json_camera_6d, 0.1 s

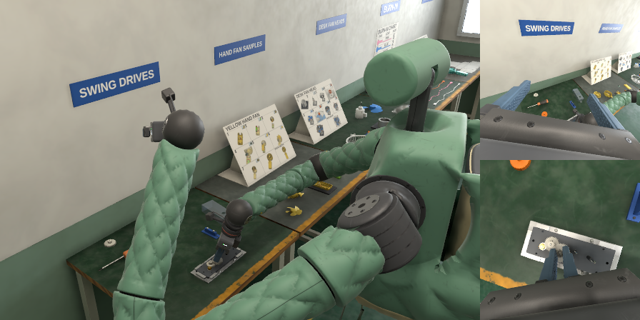R -78 338 1518, -37 80 48, 17 -44 88, 12. L -180 -71 1113, -29 -4 96, 96 -4 29, 110. Base. Camera 1022, 0 -90 -45
{"right": {"position": [-0.078, 0.338, 1.518], "rotation": [-0.915, -0.403, -0.023, 0.173, -0.443, 0.880], "gripper": 0.012}, "left": {"position": [-0.180, -0.071, 1.113], "rotation": [-0.024, -0.998, -0.053, 0.956, -0.039, 0.290], "gripper": 0.110}, "base": [0.000, 0.000, 0.000]}

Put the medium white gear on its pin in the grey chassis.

{"right": {"position": [-0.079, 0.339, 1.519], "rotation": [-0.915, -0.402, -0.023, 0.173, -0.444, 0.879], "gripper": 0.026}, "left": {"position": [-0.180, -0.071, 1.113], "rotation": [-0.023, -0.998, -0.052, 0.956, -0.037, 0.291], "gripper": 0.110}, "base": [0.000, 0.000, 0.000]}
